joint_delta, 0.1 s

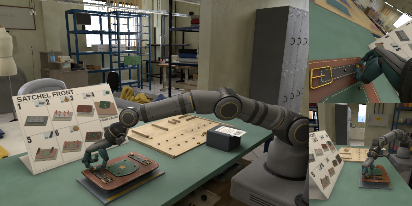R joints -55 62 -16 44 26 34 0, 490 526 43, -6 18 -98, 76 64 7, 4, tips 15 26 91, 16 48 92, 6 37 54. Torso joints 506. Base. Camera -171 876 450, 70 -67 -24, -69 -72 -1

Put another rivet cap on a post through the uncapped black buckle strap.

R500500500501500499499496t500503499i500496498m500500500 B500500500
